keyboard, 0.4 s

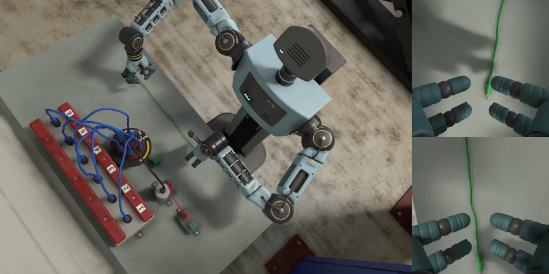R -71 1194 654, 15 96 -22, -83 0 -56, 20, tips 19 -18 109, 19 18 109, -19 18 109, -19 -18 109. L 179 1203 343, -12 99 11, 67 0 74, 20, tips 19 18 109, 19 -18 109, -19 -18 109, -19 18 109. Base. Camera 1263, 16 93 32, 98 -17 0

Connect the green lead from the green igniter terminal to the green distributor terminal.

R> a22 f18 w39 i8 q4 j6 L> d2 f12 w17 k5 e6 l5 x1
